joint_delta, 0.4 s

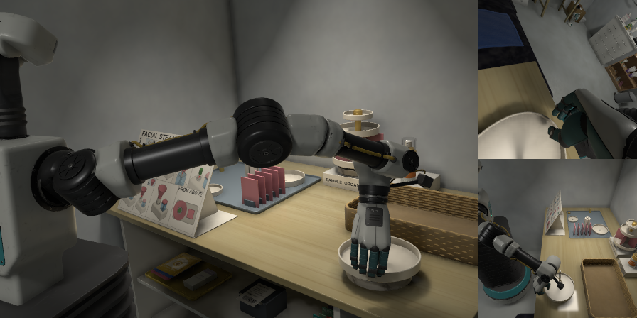R joints -46 118 49 -53 83 -50, 371 -637 879, 22 13 -97, -94 -23 -25, 21, tips 15 29 124, 21 64 126, 4 64 125, -12 65 122, -28 67 110. Torso joints 260. Base. Camera -518 -825 1399, 83 47 -28, 47 -88 -9

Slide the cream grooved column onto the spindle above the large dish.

R575499500456562500499t500500500i500500500m500500500r500499500l500500500 B500500500
